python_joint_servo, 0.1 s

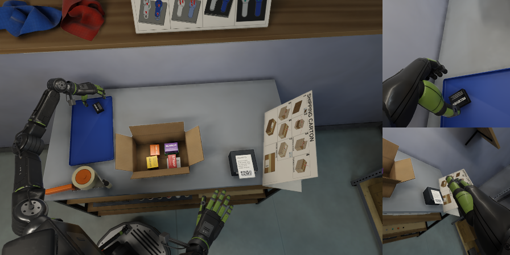R joints 77 70 -53 137 61 -77 53, 437 -220 298, 29 5 -95, 93 20 30, 30, tips 55 104 74, 27 144 97, 4 154 102, -18 145 97, -40 122 85. L joints 53 65 -34 47 90 -68 -46, 519 603 114, 0 -1 -100, -96 28 0, 81, tips 15 1 124, 21 -94 125, 4 -95 125, -13 -95 121, -28 -96 107. Torso joints 458. Base. Camera 314 -238 1237, 34 28 -90, 66 -75 1
right.servo_j([1.338, 1.229, -0.925, 2.386, 1.068, -1.338, 0.921])
right.gripper.move(0.030)
right.move_thumb(0.055, 0.104, 0.074)
right.move_index(0.027, 0.144, 0.097)
right.move_middle(0.004, 0.154, 0.102)
right.move_ring(-0.018, 0.145, 0.097)
right.move_little(-0.040, 0.122, 0.085)
left.servo_j([0.929, 1.128, -0.589, 0.823, 1.574, -1.194, -0.804])
left.gripper.move(0.081)
left.move_thumb(0.015, 0.001, 0.124)
left.move_index(0.021, -0.094, 0.125)
left.move_middle(0.004, -0.095, 0.125)
left.move_ring(-0.013, -0.095, 0.121)
left.move_little(-0.028, -0.096, 0.107)
torso.move(0.458)
base.move(0.000, 0.000, 0.000)

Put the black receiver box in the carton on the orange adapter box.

right.servo_j([1.337, 1.230, -0.926, 2.385, 1.068, -1.335, 0.919])
right.move_index(0.027, 0.143, 0.096)
right.move_middle(0.004, 0.154, 0.101)
right.move_ring(-0.017, 0.145, 0.098)
right.move_little(-0.040, 0.123, 0.084)
left.servo_j([0.906, 1.127, -0.578, 0.791, 1.585, -1.169, -0.835])
left.move_thumb(0.015, 0.002, 0.124)
left.move_index(0.021, -0.095, 0.125)
left.move_little(-0.028, -0.097, 0.107)
